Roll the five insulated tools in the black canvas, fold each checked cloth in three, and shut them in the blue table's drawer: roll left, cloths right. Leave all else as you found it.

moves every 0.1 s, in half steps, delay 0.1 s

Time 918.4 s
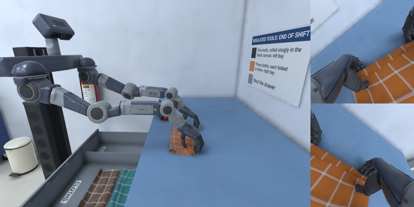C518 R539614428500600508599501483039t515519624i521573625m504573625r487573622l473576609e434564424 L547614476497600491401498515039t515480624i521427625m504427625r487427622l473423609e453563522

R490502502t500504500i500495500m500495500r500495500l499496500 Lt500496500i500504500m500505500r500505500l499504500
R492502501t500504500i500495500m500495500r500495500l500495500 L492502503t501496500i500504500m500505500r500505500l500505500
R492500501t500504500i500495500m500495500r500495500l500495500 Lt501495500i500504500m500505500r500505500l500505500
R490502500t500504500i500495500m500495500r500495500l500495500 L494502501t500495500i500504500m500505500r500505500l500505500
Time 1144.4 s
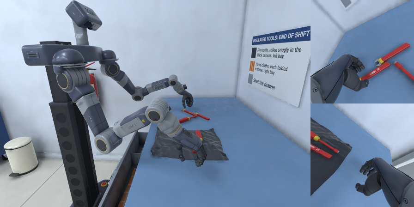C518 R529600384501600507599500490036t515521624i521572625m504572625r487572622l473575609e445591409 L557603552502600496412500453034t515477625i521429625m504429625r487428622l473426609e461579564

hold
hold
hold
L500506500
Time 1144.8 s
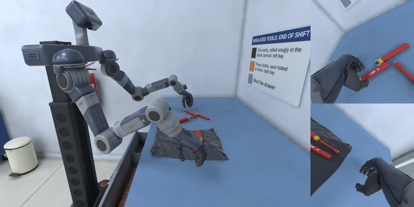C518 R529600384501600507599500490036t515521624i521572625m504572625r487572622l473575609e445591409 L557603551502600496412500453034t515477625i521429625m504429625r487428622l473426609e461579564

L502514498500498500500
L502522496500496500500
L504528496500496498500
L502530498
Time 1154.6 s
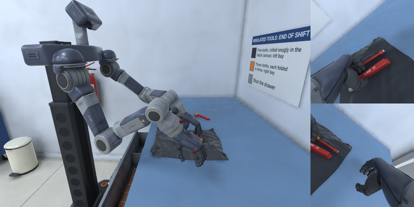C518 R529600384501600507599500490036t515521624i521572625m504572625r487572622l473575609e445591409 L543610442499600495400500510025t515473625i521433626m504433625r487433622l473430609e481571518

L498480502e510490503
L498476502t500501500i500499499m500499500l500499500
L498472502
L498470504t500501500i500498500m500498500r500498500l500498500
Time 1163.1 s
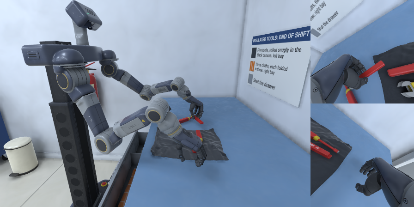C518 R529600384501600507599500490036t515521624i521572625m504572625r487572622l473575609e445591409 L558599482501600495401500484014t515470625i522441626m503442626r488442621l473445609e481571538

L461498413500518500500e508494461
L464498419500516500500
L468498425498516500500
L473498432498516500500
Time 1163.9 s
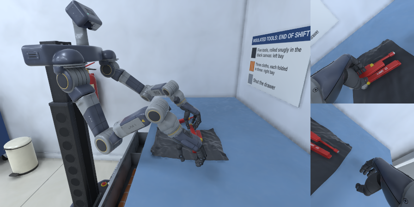C518 R529600384501600507599500490036t515521624i521572625m504572625r487572622l473575609e445591409 L545599448499600495400500508014t515470625i522441626m503442626r488442621l473445609e484568522

L491514469498502498500
L494512477
L494510484e503492490
L497504490e503492494
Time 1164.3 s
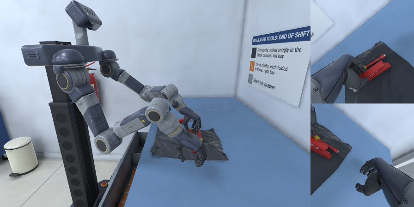C518 R529600384501600507599500490036t515521624i521572625m504572625r487572622l473575609e445591409 L543602441499600495400500510014t515470625i522441626m503442626r488442621l473445609e483568516

L498500498
hold
hold
hold
L498506502
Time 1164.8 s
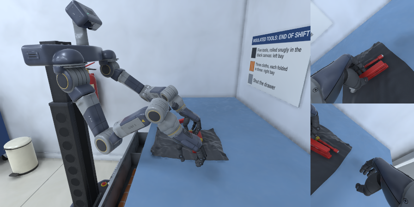C518 R529600384501600507599500490036t515521624i521572625m504572625r487572622l473575609e445591409 L543603439500600494400500510014t515470625i522441626m503442626r488442621l473445609e484567516

L498512502
L498516502
L498514502
L498508502
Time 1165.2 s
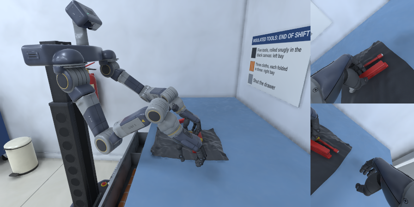C518 R529600384501600507599500490036t515521624i521572625m504572625r487572622l473575609e445591409 L543606439500600494400500510014t515470625i522441626m503442626r488442621l473445609e483568516

hold
hold
Lt500487496i499508497m501505497
Lt500495499i500503499m500502499
Lt500501500i500499500m500499500r500499500l500499500
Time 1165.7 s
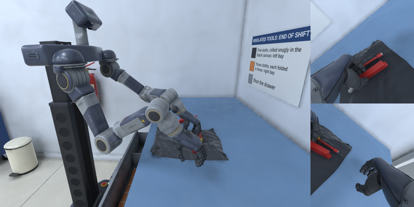C518 R529600384501600507599500490036t515521624i521572625m504572625r487572622l473575609e445591409 L543607439500600494400500510014t515471625i521441625m504442625r488442621l473445609e483568516

Lt500502500i500498500m500498500r500497500l500497500
Lt500503500i500497500m500496500r500496500l500496500
Lt500503500i500496500m500496500r500495500l500495500
Li500494500m500493500r500494500l500489500
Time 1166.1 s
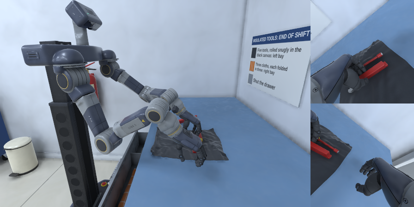C518 R529600384501600507599500490036t515521624i521572625m504572625r487572622l473575609e445591409 L543607439500600494400500510019t515474625i521439626m504439625r488439621l473443609e483568516

Lt500500499m500495500r500495500
Lt500498500l500493500
Lt500498500l499497500
Lt500499500
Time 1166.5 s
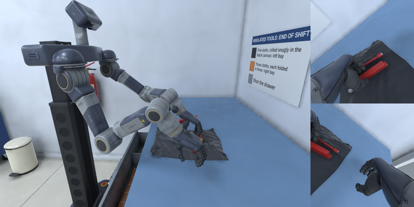C518 R529600384501600507599500490036t515521624i521572625m504572625r487572622l473575609e445591409 L543607439500600494400500510027t515474624i522433626m504433625r488433621l473432609e483568516

hold
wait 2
L498494502
L498486502r499499500l500499500
L498478502
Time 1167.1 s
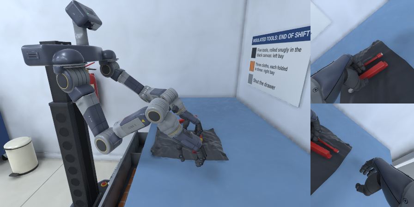C518 R529600384501600507599500490036t515521624i521572625m504572625r487572622l473575609e445591409 L543606439500600494400500510026t515473625i522433626m504433625r488433621l472430610e483568516

L498472502t500501500i499499500m500499500r500498500
L498470502
R500498502 L499472506500504500500t500502500i500498500m500498500r500498500l500498500
R510498501498500500500 L497478532500512500500
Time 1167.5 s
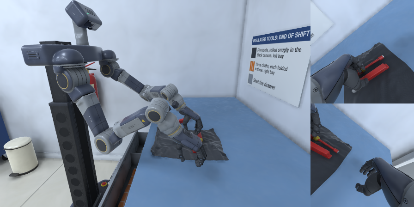C518 R529600384501600507599500490036t515521624i521572625m504572625r487572622l473575609e445591409 L543601439500600494401500510027t515474625i521432626m504432625r488431621l472430610e484567516

R520498500 L496484563500522500500t500502500i500498500m500498500r500498500l500498500
R530498501498500500500 L498490587500526500500r500499500e490522583
R536498500 L499494595500528500500i500499500r500499500l500499500e485522588
R538496500 L499498593500530500500t500501500i500499500e478522581
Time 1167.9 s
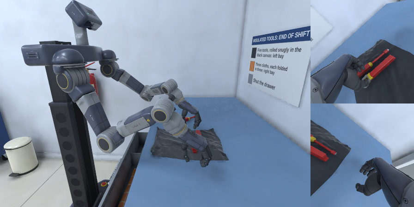C518 R534600383500600506599500490036t515521624i521572625m504572625r487572622l473575609e448590408 L543597454499600495403501526031t515476625i521430626m504430625r487429621l472427610e483570528

R540498500 L499500589500532502500t500501500m500499500l500499500e473518573
R540498502 L498500585500532502500e472514565
R542498502 L498500585500532500500t500501500i500499500r500499500e472510559
R542498502502500498500 L498502583500532500500e473508555
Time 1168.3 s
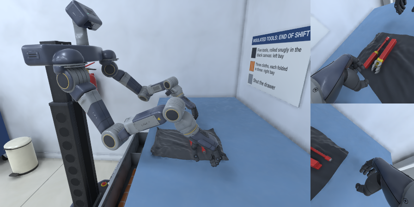C518 R544600383500600506599501490036t515521624i521572625m504572625r487572622l473575609e454585406 L543598473498600495413500548033t515477624i521429626m504429626r487429621l473426610e477574545

R540498502 L500504582500532500500t500501500m500499500l500499500
R538498502502500500500 L500504580500532500500
R536498500502500500500 L500504578500532500500t500501500i500499500r500499500
R532498501 L499506574502532502500
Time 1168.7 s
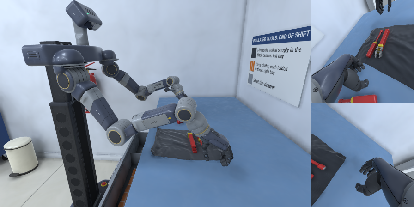C518 R553600384500600508600501490036t515521624i521572625m504572625r487572622l473575609e460580405 L543599491497600495427501568035t515478624i521428626m504428626r487428621l473426610e471576556

R526498499 L499506568502528500500
R520498500 L500508558500520500500
R514498499 L500514544500514500500
R508498499 L499512530500510500500
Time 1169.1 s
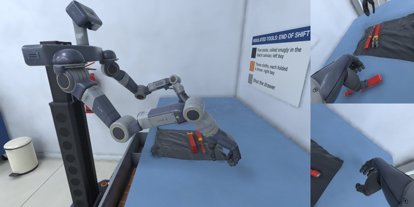C518 R559600383500600508600501490036t515521624i521572625m504572625r487572622l473575609e464576404 L543601505496600496441501580036t514478624i521428626m504428626r487427622l473426610e467576562

R504498500 L498508520
L499504510502502500500
hold
hold
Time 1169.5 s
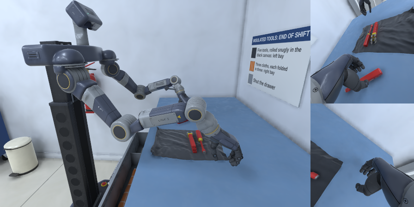C518 R560600383500600508599500490036t515521624i521572625m504572625r487572622l473575609e465575404 L543603508496600497444500583036t514478624i521428626m504428626r487427622l473426610e466576563

L498498500
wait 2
L498506502e502496504
L498514502500502500500
L500522504500504500500
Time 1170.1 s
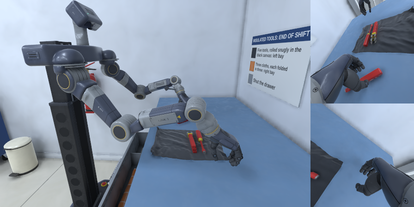C518 R560600383500600508599500490036t515521624i521572625m504572625r487572622l473575609e465575404 L544603509496600497444500583036t514478624i521428626m504428626r487427622l473426610e466575563

L500528504500504500500
L498530502
L498530500
L498522500
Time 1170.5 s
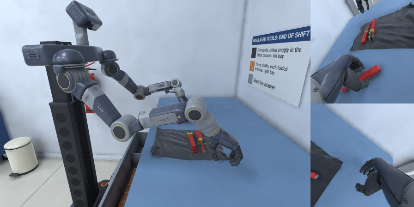C518 R560600383500600508599500490036t515521624i521572625m504572625r487572622l473575609e465575404 L544609509496600497446500584036t514478624i521428626m504428626r487427622l473426610e465577563

L498516500
L498508500
L498504500
hold
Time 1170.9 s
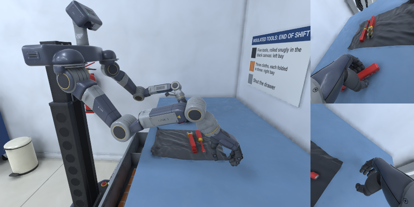C518 R560600383500600508599500490036t515521624i521572625m504572625r487572622l473575609e465575404 L544613509496600497446500584036t514478624i521428626m504428626r487427622l473426610e464578562

hold
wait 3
L498498498
hold
hold
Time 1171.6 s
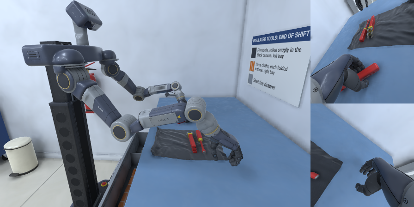C518 R560600383500600508599500490036t515521624i521572625m504572625r487572622l473575609e465575404 L544613509496600497446500584036t514478624i521428626m504428626r487427622l473426610e464578562

hold
Lt501494500i500506500m500506500r500505500l500504500
hold
Li500506500m500506500r500505500l500504500
Lt500496500i500506500m500506500r500505500l500505500
Lt500496500i500506500m500506500r500505500l500505500
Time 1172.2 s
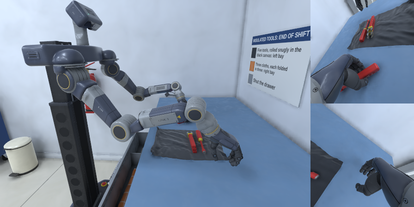C518 R560600383500600508599500490036t515521624i521572625m504572625r487572622l473575609e465575404 L544613509496600497446500584024t515473624i521433626m504434626r487432622l473430610e464578562

Lt500501500m501501500r500505500l500506500
Lt500493498i500503499m501502499r500507500l500507500
Lt501486496i500506498m500503498
Lt501480494i500507497m500505498r500502499
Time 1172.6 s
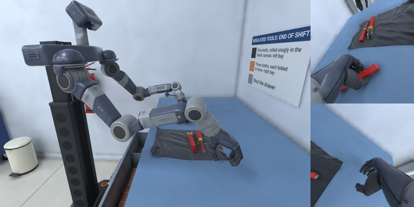C518 R560600383500600508599500490036t515521624i521572625m504572625r487572622l473575609e465575404 L544613509496600497446500584021t515473625i521437626m504437626r487438622l473437610e464578562

Lt501482495i499508497r501503499
Lt500482495i499510497m500505498l500502500
Lr500502499
Lr500503499
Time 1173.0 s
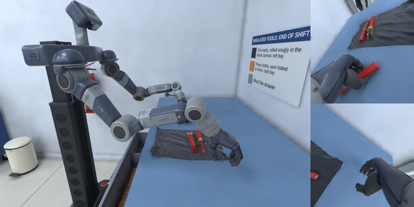C518 R560600383500600508599500490036t515521624i521572625m504572625r487572622l473575609e465575404 L544613509496600497446500584019t516471624i521436625m504437625r488439622l473440610e464578562

hold
hold
L498492500
L498486500
L498478500
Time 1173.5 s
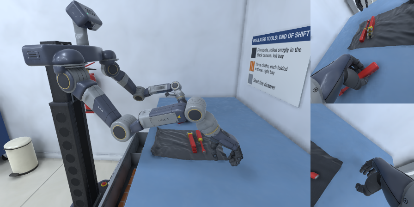C518 R560600383500600508599500490036t515521624i521572625m504572625r487572622l473575609e465575404 L544613509496600497446500584019t516471624i520437626m504438625r487439622l473442610e464578562

L496472500
L496470498500498500500
L495474494500492500500
L487480475500482500500
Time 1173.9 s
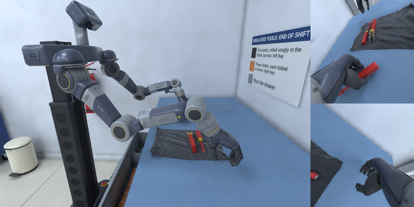C518 R560600383500600508599500490036t515521624i521572625m504572625r487572622l473575609e465575404 L544607509496600497444500583019t516471624i520437626m504438625r487439622l473442610e465577562

L477484454500472500500t498483495
L469488435500468500500e492516485
L470492425500468500500e498514478
L476494422500470500500e507510469
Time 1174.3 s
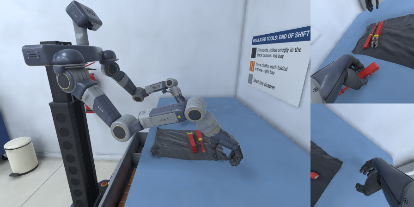C518 R560600383500600508599500490036t515521624i521572625m504572625r487572622l473575609e465575404 L539604498496600497428500570019t516471624i520437626m503438625r487439622l473442610e464580560

L482496421500472500500e515506464
L486498421500474500500e522502460
L486498417500474500500e528500453
L485496413500474498500e531496447
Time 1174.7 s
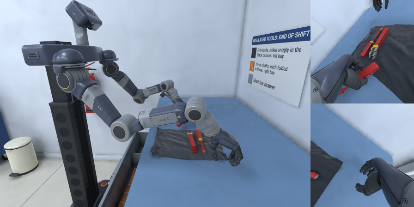C518 R560600383500600508599500490036t515521624i521572625m504572625r487572622l473575609e465575404 L536604480497600496415499553019t516471624i520437626m503438625r487439622l473442610e466581553

L487496411500472498500e532490441
L487498413498472500500e534484436
L490498415498474500500
L492496420500474500500
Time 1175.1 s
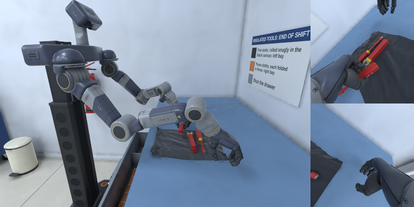C518 R560600383501600508599500490036t515521624i521572625m504572625r487572622l473575609e465575404 L533604461498600495406500535019t516471624i520437626m503438625r487439622l473442610e473579540

L493496426500474500500
L494498434500476498500
L494500442500480498500
L497504450498486500500
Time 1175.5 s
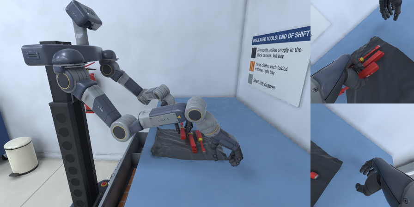C518 R560600383500600508599500490036t515521624i521572625m504572625r487572622l473575609e465575404 L532604444499600495401500517019t516471624i520437626m503438625r487439622l473442610e478575524

L498510456
L499512466500496500500
L500510476
L498508484500498498500t498483495m501504499
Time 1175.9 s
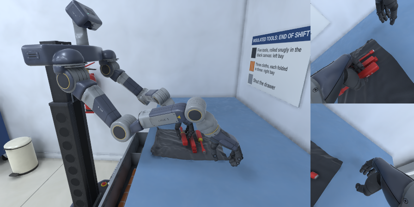C518 R560600383500600508599500490036t515521624i521572625m504572625r487572622l473575609e465575404 L532606435499600495401499511019t516471624i520437626m503438625r487439622l473442610e480572514

L499506490
hold
L498500500
hold
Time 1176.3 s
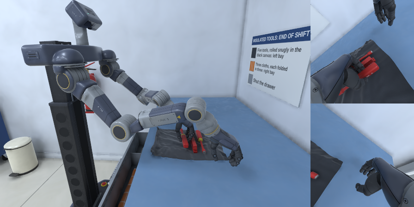C518 R560600383501600508599500490036t515521624i521572625m504572625r487572622l473575609e465575404 L532607433500600495401500510019t515471624i520437626m504438626r487439622l473442610e479571512

hold
hold
hold
L498498504
hold
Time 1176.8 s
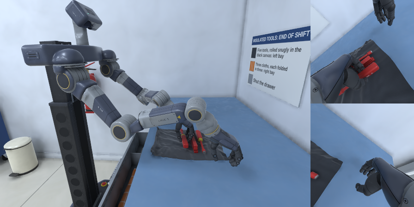C518 R560600383500600508599500490036t515521624i521572625m504572625r487572622l473575609e465575404 L532608433500600495401500510019t515471624i520437626m504437626r487439622l473441610e479572512

hold
hold
L494500503500500496500
L492500503499500490500e499504510
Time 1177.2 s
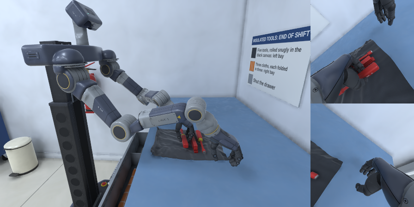C518 R560600383500600508599500490036t515521624i521572625m504572625r487572622l473575609e465575404 L532608433500600495401501510019t515471624i520437626m504437626r487439622l473441610e479572512

L490502505498500484500
L488504503498500480500
L488508503498500480500
L488512503496500480500
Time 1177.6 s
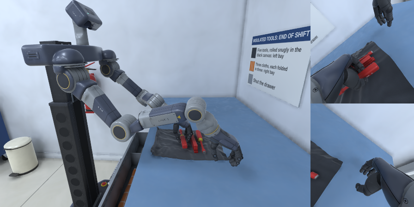C518 R560600383500600508599500490036t515521624i521572625m504572625r487572622l473575609e465575404 L531609433512599494401513510019t515471624i520437626m504438626r487439622l473441610e478574515

L492512503496500484500
L496512502499500490500
L498508502499500494500
L498506502500500496500t497483495i500510497r501504498
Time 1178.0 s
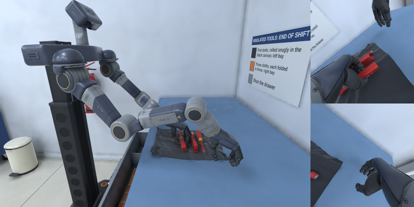C518 R560600383500600508599500490036t515521624i521572625m504572625r487572622l473575609e465575404 L530612433522597492403523510019t515471624i520437626m504438626r487439622l473441610e475578517

hold
hold
hold
Lt499491498i500505499m500502500r500502499
Lt501500500i500499500m500501500r500501500
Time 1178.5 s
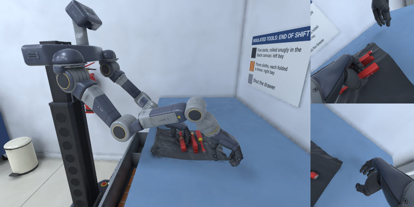C518 R560600383500600508599500490036t515521624i521572625m504572625r487572622l473575609e465575404 L530612434523597492404524510019t515472624i521437626m504438626r488439621l473441610e474578517

Lt500501500i500498500m500498500r500499500l500498500
Lt500502500i500497500m500497500r500497500l500497500
Lt499503500i500496500m500496500r500495500l500495500
Lm500496500l500496500
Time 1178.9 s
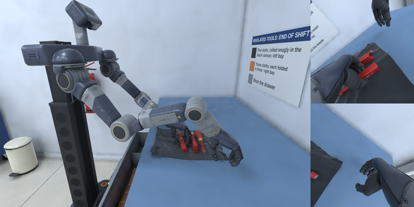C518 R560600383500600508599500490036t515521624i521572625m504572625r487572622l473575609e465575404 L530612434523597492403524510025t515474625i521434626m504435626r488437622l473439610e474578517

Li500498500m500497500r500496500l500495500
Lt500500499r500497500l500492500
Lt500499500
Lt500499500
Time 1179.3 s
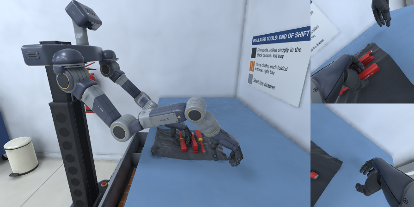C518 R560600383500600508599500490036t515521624i521572625m504572625r487572622l473575609e465575404 L530612433523597492403524510029t515476624i521431626m504432626r488432622l473431610e474578517

Lm500500499
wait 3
L496494502
L496488502r500499500
L496478502
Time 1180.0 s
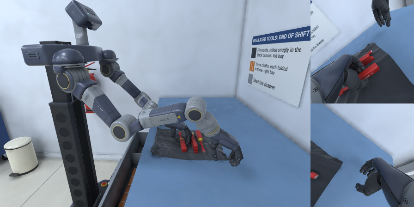C518 R560600383500600508599500490036t515521624i521572625m504572625r487572622l473575609e465575404 L530612433523597492403524510029t515475625i521431626m504432625r488431622l473429610e474578517

L496470502m500499501
L496468502
L496472502t500503500i500497500m500497500r500497500l500497500
L498482502
